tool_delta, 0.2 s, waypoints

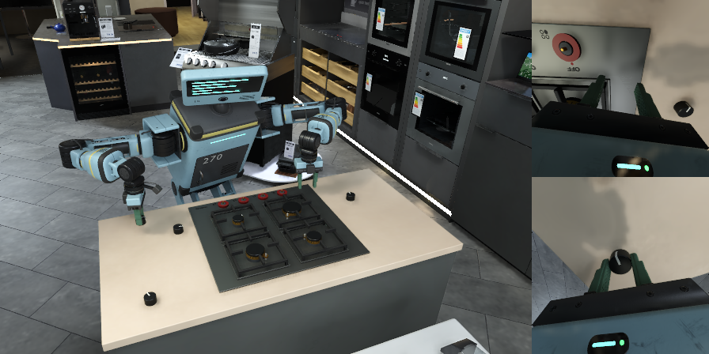R -468 881 1253, -1 100 0, 12 1 -99, 35. L 174 886 1504, 0 100 0, 99 0 17, 53. Base. Camera 1812, 0 49 87, 100 0 0

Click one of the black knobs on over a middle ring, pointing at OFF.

R552503495500500519487 L484551499500500500500 B500500500
